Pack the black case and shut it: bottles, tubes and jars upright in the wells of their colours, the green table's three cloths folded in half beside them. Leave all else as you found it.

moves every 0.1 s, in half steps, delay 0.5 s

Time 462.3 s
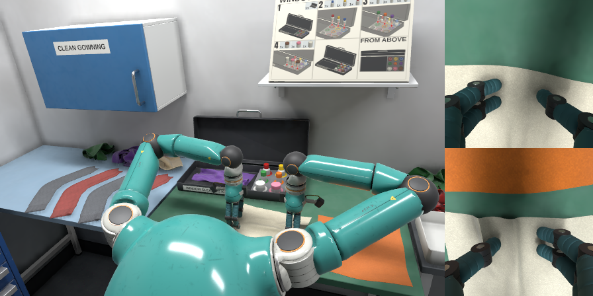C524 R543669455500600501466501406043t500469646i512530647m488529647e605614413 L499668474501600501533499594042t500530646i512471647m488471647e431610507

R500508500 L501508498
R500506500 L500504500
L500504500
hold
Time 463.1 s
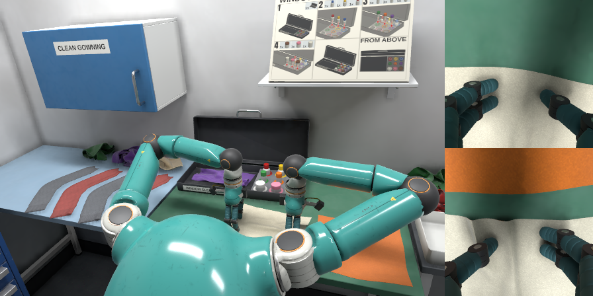C524 R543670454500600500467500406049t500466646i512532646m488533646e606615413 L498669473501600501533499594049t500534646i512468646m488467647e431611507

R502504505503500499500t500521494i500483496m500483496 L502504505t500480494i500517496m500517496
R502504505t500518494i500484496m500483496 L501502507t500482494i500518496m500516496
R501502503t500493503i500504502m500503502 L502502505t500505503i500497502m500497502
R501500503t500487506i500507504m500507504 L502500505t500505504i500497502m500497502
Rt500489505i500506503m500506503 Lt500503503i500498502m500499502
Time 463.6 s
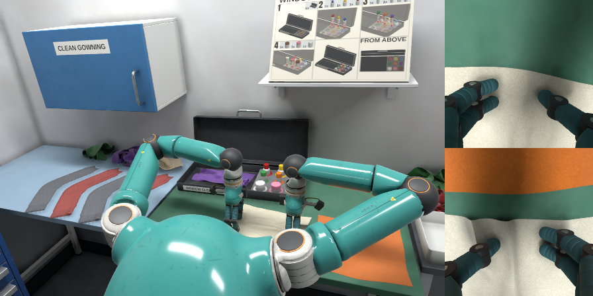C524 R543671454500600500467500406038t500474644i512529645m488530646e606615413 L498670474500600501533499594038t500527644i512470646m488472646e431612507

R500502500i500504502m500504502 L501500503t500499501i500499501m500500501
R500502500i500504502m500504502 L502502505t500503501i500498501m500499501
Lt500506501i500497501m500497501
R500504500i500504502m500505502 L501502503i500498501
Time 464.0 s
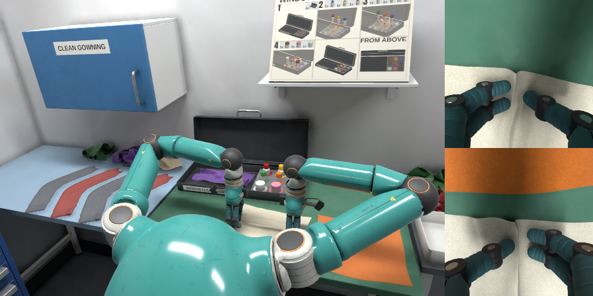C524 R543671455500600501467501406024t500479644i512520645m488520645e606615413 L499670475501600501533499594022t500519644i512480645m488480645e431612507

Li500498501m500498501
Ri500504502
Ri500504502m500505501 Li500498501
Ri500505502
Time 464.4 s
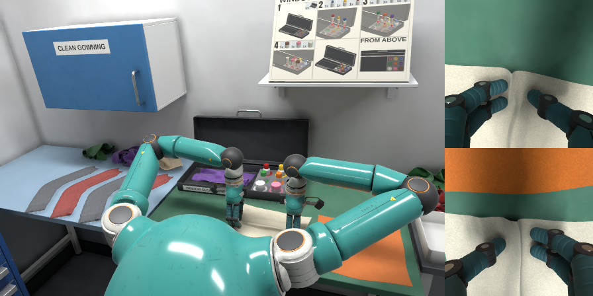C524 R543671456501600501466501406028t500476645i512521646m488521646e606615413 L499670475501600501533499594024t500520645i512479646m488479646e431612507

Rt500502500i500501501m500501501 Lm500499500
R500506496t500503500i500498500m500497500 Lt500495499i500503500m500504499
R498506495 Lt500490497i500508498m500508498
R498504495t500503499i500498499m500497499 L502504501t500483494i500513496m500514496
R498504495t500509497i500494498m500494498 Lt500482493i500516495m500515495
R498504495t500501500i500501500m500500501 L501500503t500486495i500512496m500513496
R500502496t500506498i500496499m500495499 Li500509498m500509498
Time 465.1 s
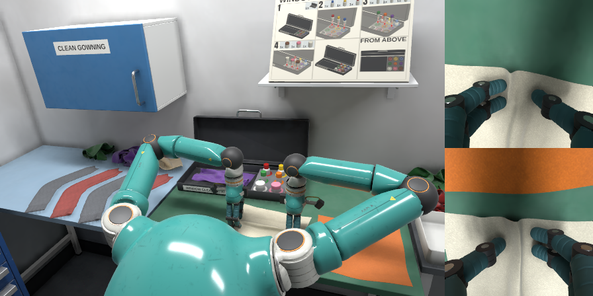C524 R543670456501600501466501406029t500476645i512522646m488522647e606615413 L499669476501600501533499594029t500524645i512478646m488478647e431612507

R499502497t500512495i500490497m500490497 L499500502t500496500
R498502495t500518492i500486495m500487495 Lt500498501i500503500m500503500
Rt500514494i500488496m500488496 Lt500501502i500501501m500500501
Rt500507498i500493498m500493498 L500502500t500503502i500500501m500499501
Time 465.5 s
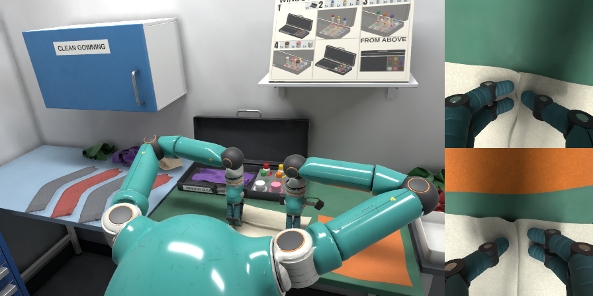C524 R543671455500600501467501406019t500481644i512517645m488518645e606615413 L499670476500600501533499594002t500508640i512489643m488489643e431612507

Rt500502500i500496500m500497500 Lt500504503i500499502m500498502
Rt500500502i500498501m500499501 Lt500505503i500498502m500498502
Rt500498502i500500501m500501501 Lm500498502
Rt500497503i500501501m500502502 Li500498501
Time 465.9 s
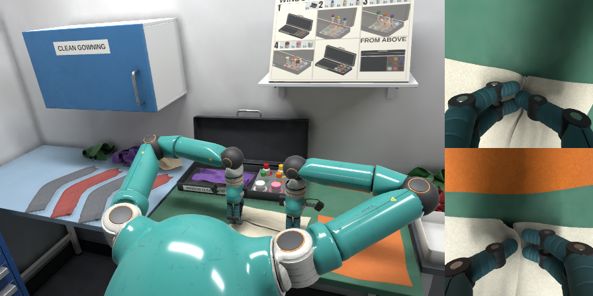C524 R542671454500600501467501406000t500493640i512508642m488509643e606615413 L499670476501600501533499594000t500504640i512493643m488494643e431612507

Rt500496503i500501501m500503502 Lt500502501m500499501
Rt500496503i500502502m500503502
Li500497501
Rt500498501 Lt500502501
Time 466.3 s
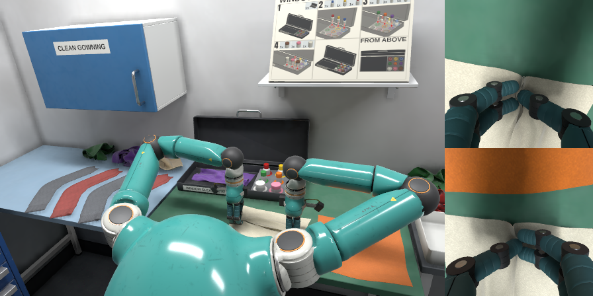C524 R542671454501600501467501406000t500495640i512507644m488506643e606615412 L499670476501600501533499594000t500509643i512492645m488492645e431612507

Rt500498501m500501501 Lm500498501
Rt500502499i500499500m500498500 Lt500498499i500501500m500501499
Rt500509496i500494498m500493498 Lt500491496i500506498m500507497
Rt500516492i500488495m500488495 Lt500484492i500511495m500512494
Rt500515492i500488494m500488494 Lt500484492i500512495m500512495
Rm500488495 Li500512495m500512495
Rt500514493i500488495
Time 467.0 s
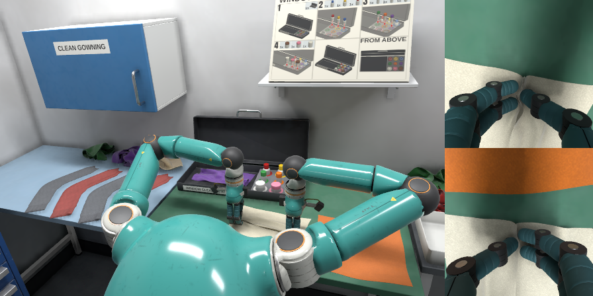C524 R542671454501600501467501406000t500491644i512507645m488508645e606615412 L499670476501600501533499594001t500510644i512491645m488492646e431612507

hold
Lm500512494
Rt500515492m500488494
Ri500488494
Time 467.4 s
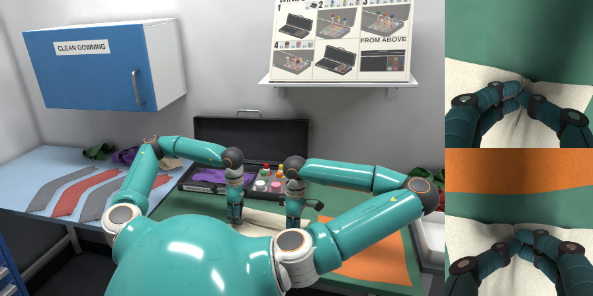C524 R542671454501600501467501406000t500494643i512505645m488505645e606615412 L499670476501600501533499594000t500506643i512494645m488494645e431612507

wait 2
R499498502 L502498501
R499494502 L502494501
R500488500 L500488500
R500484500 L501484498
R499484502 L501484498502500501500
R498484504 L501486498
R498484504502500501500 L503484499501500498500
R497486501503500499500 L503484497501500498500
R497486501 L502484496
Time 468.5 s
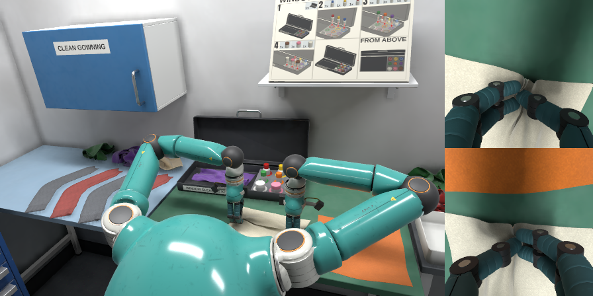C524 R542670454501600501467501406000t500495643i512505645m488505645e606614413 L499669476501600501533499594000t500506643i512494645m488494645e431611507

R499486502 L501486498502500501500
R499488502 L500490500
R500490500 L501492498
L501494498
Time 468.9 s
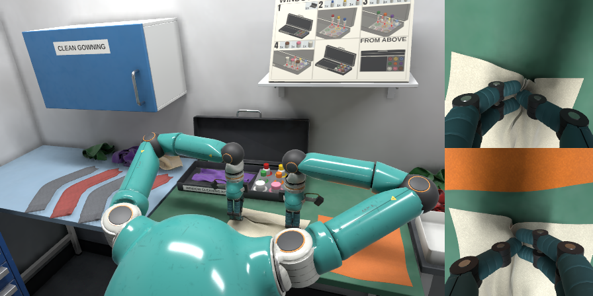C524 R542666454500600502467502406000t500495643i512505645m488505645e605613413 L500665476501600502533498594000t500506643i512494645m488494645e431609506

R499498502503500499500
hold
R500500500500500500500
hold
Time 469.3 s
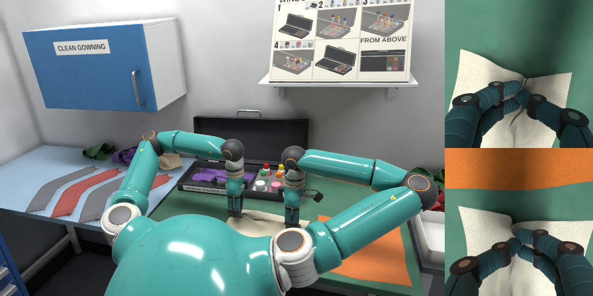C524 R542663455501600502467503406000t500495643i512505645m488505645e605612413 L500662475501600503533497594000t500506643i512494645m488494645e432608505

hold
hold
R500496500 L500496500
R501492503 L500492500501500498500
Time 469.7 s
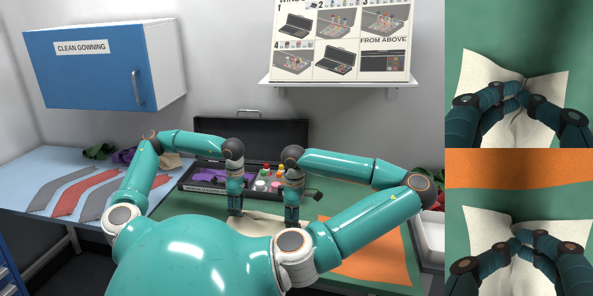C524 R542662455501600503467504406000t500495643i512505645m488505645e605612413 L500661475501600503533497594000t500506643i512494645m488494645e432607505

R501486503 L500486500
R499480502502500501500 L500480500
R499476502 L500478500502500501500
R501476503501500498500 L498478499
R501478503501500498500 L498478499503500499500
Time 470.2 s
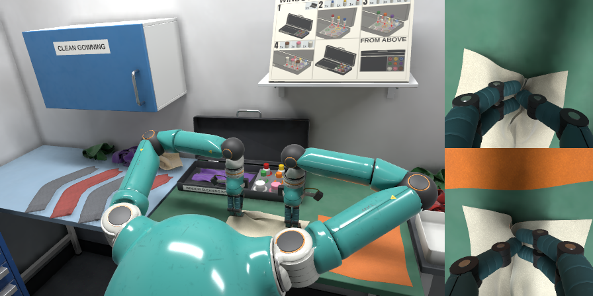C524 R542661455501600503467503406000t500495643i512505645m488505645e605612413 L500660475501600503533497594000t500506643i512494645m488494645e432607505

R500478504e497486497 L498478499
R500478504503500499500 L498478499
R500478504 L500476500
R500478504 L500478500502500501500
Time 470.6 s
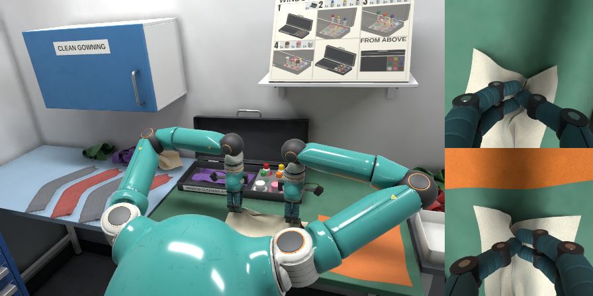C524 R542657455501600504467504406000t500495643i512505645m488505645e604611413 L500656475501600504533496594000t500506643i512494645m488494645e431605505

R500478504502500501500 L500478500503500499500
R500478504 L500478500503500499500
R500478504503500499500 L497478501
R502478505 L497478501
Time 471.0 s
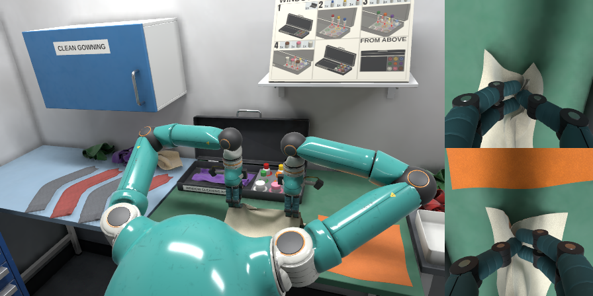C524 R542652456502600505467506406000t500495643i512505645m488505645e603608413 L500651475502600505533495594000t500506643i512494645m488494645e431603504

R502478505 L497478501503500499500
R500478506501500498500 L499478502
R497478507503500499500 L498478504503500499500e494486493
R497480507503500499500 L495480507e492484492
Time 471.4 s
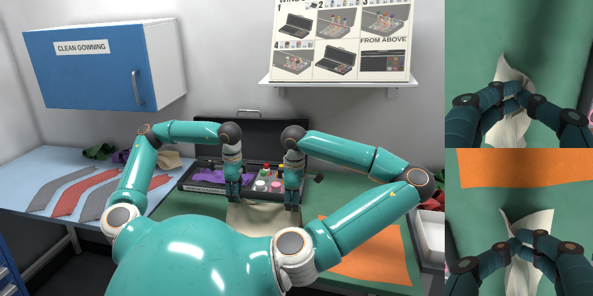C524 R542647457502600507466507406000t500495643i512505645m488505645e603607414 L500646475502600507533493594000t500506643i512494645m488494645e431600502

R497480507 L495480507503500499500
R496480509503500499500 L495480507
R494480508 L496480509
R494480508503500499500 L495480511503500499500
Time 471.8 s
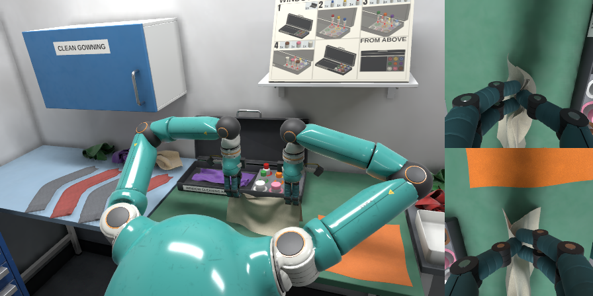C524 R542642459503600508467509406000t500495643i512505645m488505645e601605415 L499641475503600508533491594000t500506643i512494645m488494645e430597501

R494480508 L494482508
R495484507 L495484507
R497488507503500499500 L497486507502500501500
R498492506 L498492506
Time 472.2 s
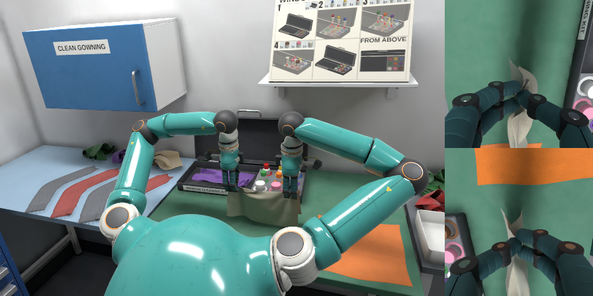C524 R541638460504599509467510406000t500495643i512505645m488505645e600604417 L498637477504599509533490594000t500506643i512494645m488494645e428595500

R499494502 L499496502
hold
L500498500
hold
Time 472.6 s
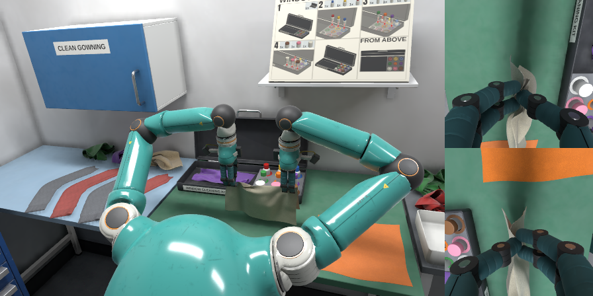C524 R540634462504599511467512406000t500495643i512505645m488505645e598602420 L497633479504599511533488594000t500506643i512494645m488494645e427593499

hold
hold
hold
hold
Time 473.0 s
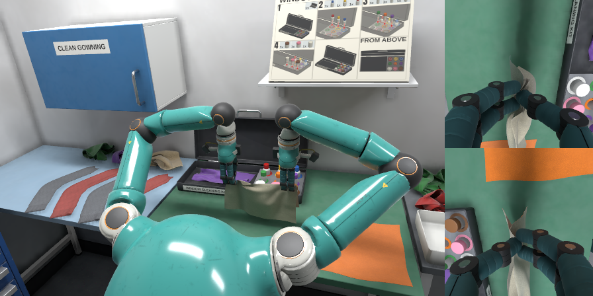C524 R540633463504599511467512406000t500495643i512505645m488505645e598602420 L497632479504599511533488594000t500506643i512494645m488494645e427593499

hold
hold
hold
hold
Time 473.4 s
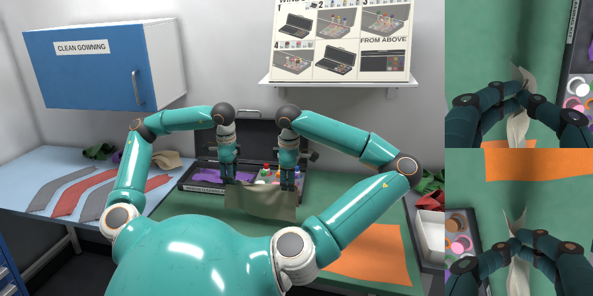C524 R540633463504599511467512406000t500495643i512505645m488505645e598602420 L497632479504599511533488594000t500506643i512494645m488494645e427593499

hold
hold
hold
hold
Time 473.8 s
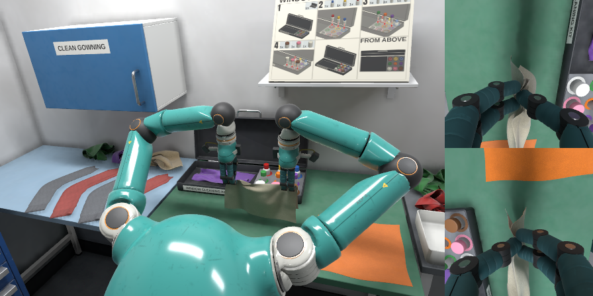C524 R540633463504599511467512406000t500495643i512505645m488505645e598602420 L497632479504599511533488594000t500506643i512494645m488494645e427593499

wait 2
R493498506 L494500504501500498500
R485498511 L485498509
R473496519 L473494519
R462492523502500501500e475484533 L461492525502500501500
R458490528e470480535 L458492528
R458492528503500499500 L458492528503500499500
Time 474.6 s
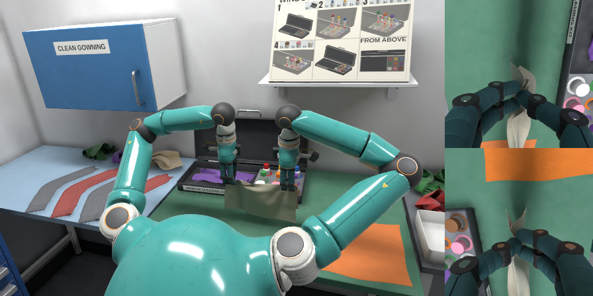C524 R540633463504599511467512406000t500495643i512505645m488505645e598602420 L497632479504599511533488594000t500506643i512494645m488494645e427593499

R458492528 L458492528
R458492528503500499500 L456492527502500501500
R458492528 L458492528502500501500
R457492530 L458492528
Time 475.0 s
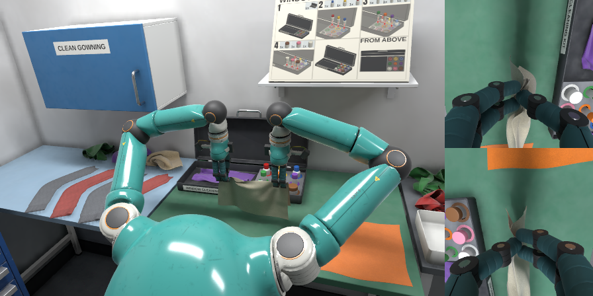C524 R533631467504599512467513407000t500495643i512505645m488505645e594599426 L490631483504599512533487593000t500506643i512494645m488494645e420594500

R457492530502500501500 L457492530503500499500
R458492528e463484526 L457492530
R458492528503500499500 L458492528502500501500
R458492528 L460492529503500499500
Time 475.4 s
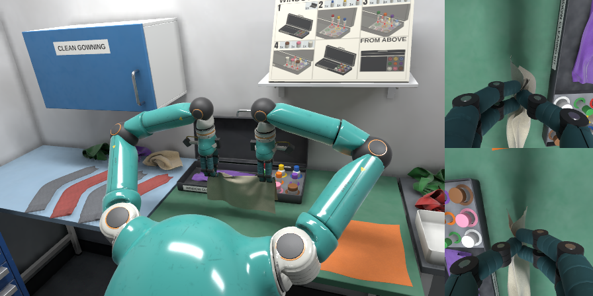C524 R524630473505599514467514407000t500495643i512505645m488505645e587596435 L480629490505599514533486593000t500506643i512494645m488494645e410596500

R461492531504500500500 L458494532503500499500
R462492534 L460494533504500500500
R464494535504500500500 L464494535
R465496537 L467494538504500500500e464506487
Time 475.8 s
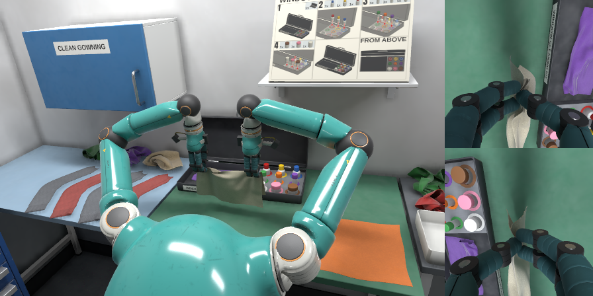C524 R514628480505599514467515407000t500495643i512505645m488505645e578594442 L471627496505599515533484593000t500506643i512494645m488494645e400598499

R468496541505500498500 L468496541504500500500
R469498541505500498500 L469496541505500498500
R473498543505500498500e464494513 L473498543505500498500
R479498545507500499500 L477498544507500499500
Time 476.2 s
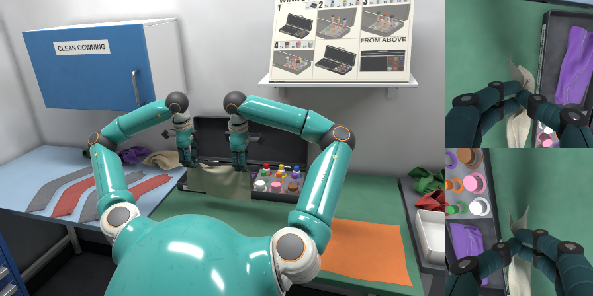C524 R505626487506598517467518407000t500495643i512505645m488505645e569592448 L462626503506598517533482593000t500506643i512494645m488494645e391601497

R485498546507500499500 L484498548508500497500
R492500549508498497500 L492500551510500498500
R500500550510500496500 L500502552510500498500
R507500551512500497500 L507500551510500498500
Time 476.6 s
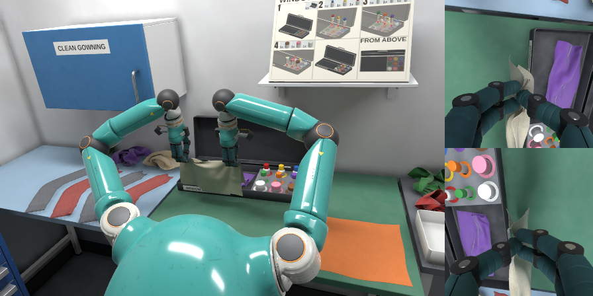C524 R497626497508598520467521408000t500495643i512505645m488505645e558591454 L454625513508598520533479592000t500506643i512494645m488494645e384603495

R512502549512500497500 L512500549510500496500
R517502546510500496500 L515502547512500497500
R517502546510500496500e497502501 L515504547512500497500
R516504548512500498500e497500503 L517502546510500496500
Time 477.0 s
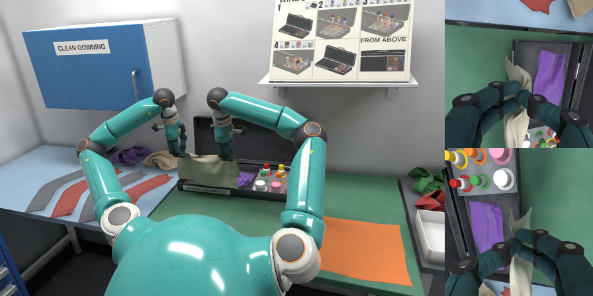C524 R495625506509596525468527409000t500495643i512505645m488505645e553591456 L451625523509596525532473591000t500506643i512494645m488494645e382605494

R516504548512500498500 L517504546510500496500
R519506547510500496500 L516506548510500496500
R517506546508500497500 L516506548510500496500
R517508546508500497500 L517506546508500497500
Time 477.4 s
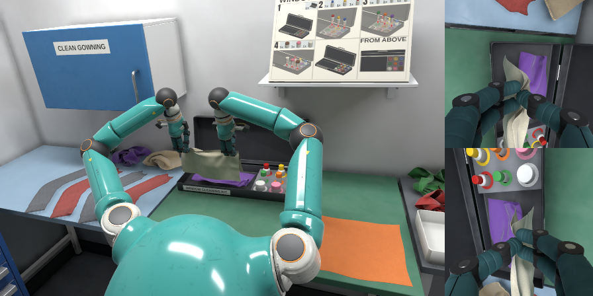C524 R498626518512594533469535412000t500495643i512505645m488505645e551593458 L454625534511594533532465588000t500506643i512494645m488494645e384606496

R517510546508500497500 L517510546507500499500e517500507
R517512546505500498500 L519512547508500497500
R517512546505500498500 L517510546
R515512546505500498500 L515512546505500498500
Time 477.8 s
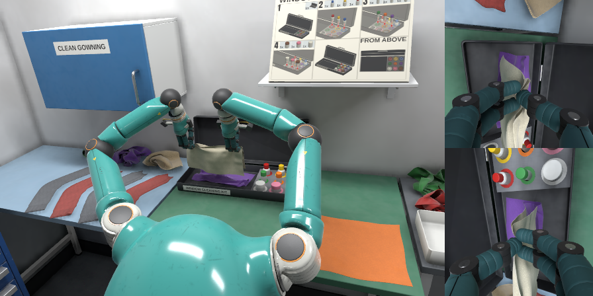C524 R502627530514590540470543415000t500495643i512505645m488505645e550594459 L458626546515590541530457585000t500506643i512494645m488494645e387608499

R514510539504500500500 L514512539505500498500
R511508531504500500500 L511508531505500498500
R507506520 L507504520
R504504510503500499500 L503502512
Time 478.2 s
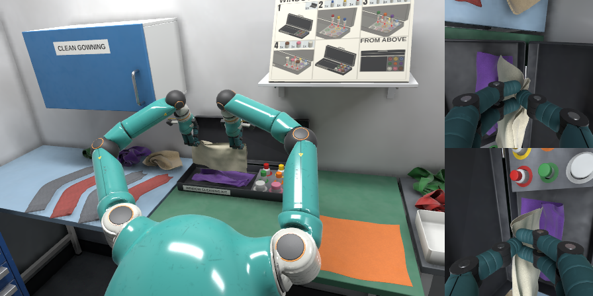C524 R506629539516589544471546416000t500495643i512505645m488505645e548597461 L462628555516588544530453583000t500506643i512494645m488494645e390608500

R502500505
hold
hold
hold
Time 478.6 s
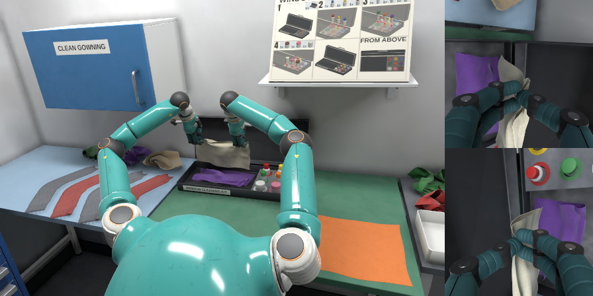C524 R509631547516587546471549418000t500495643i512505645m488505645e545600463 L464630564517587547529450582000t500506643i512494645m488494645e394610502

hold
hold
hold
hold
R500504500 L502504501
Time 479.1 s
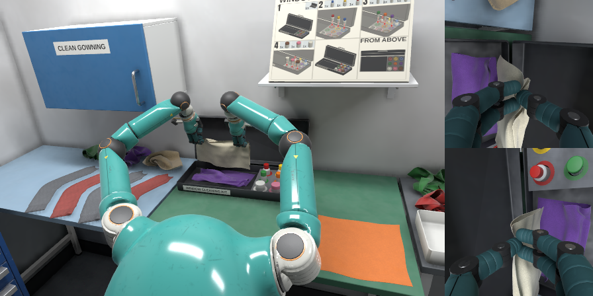C524 R509631548517587547471550418000t500495643i512505645m488505645e545600464 L465630564517587547529450582000t500506643i512494645m488494645e395610503

R501508503501500498500e501496498 L501508503503500499500
R503514508503500499500 L502514505
R502518510505500498500 L502518510505500498500
R505524509505500498500 L504522510505500498500
R502520510505500498500 L502522510505500498500
R503520508504500500500 L503522508505500498500
R501522507504500500500 L502522505
R504524506504500500500 L502522505503500499500
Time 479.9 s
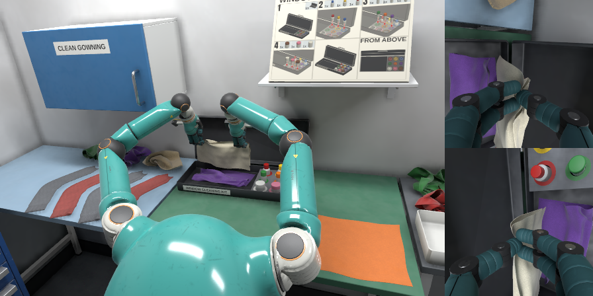C524 R509632549517586548472551419000t500495643i512505645m488505645e545600463 L465632565517586548529449581000t500506643i512494645m488494645e395611503

R502524505503500497500 L502522505505500498500
R501524503503500499500 L501524503
R498524499 L501524498
R499520493 L499520493
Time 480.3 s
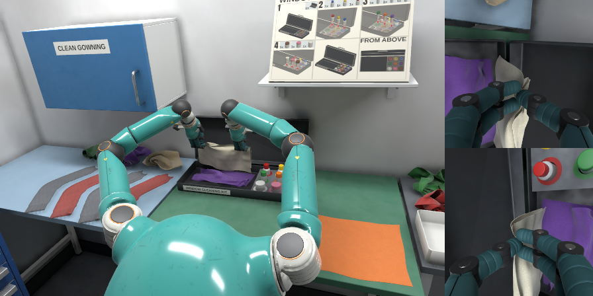C524 R510637551518584551472554421000t500495643i512505645m488505645e547603464 L466637567519584552528445579000t500506643i512494645m488494645e393614503

R497516488497500501500 L494518489497500501500
R494514484496500500500 L494514484495500502500
R494512482495500502500 L494512482495500502500
R495510485495500502500 L494510484496500500500
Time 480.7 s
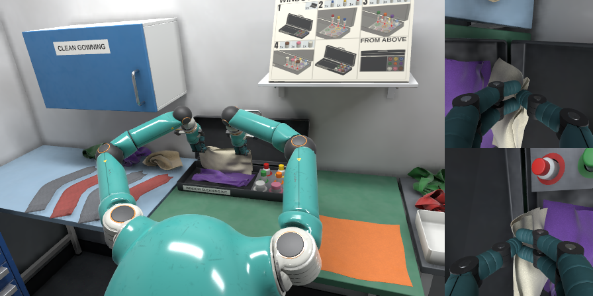C524 R510643552519582554473557422000t500495643i512505645m488505645e549605465 L466642568519582554527443577000t500505643i512494645m488494645e391616503

R497508488 L495508487496500500500
R495506491497500501500 L497506492
L498502495
R498500499 L499500497499500502500
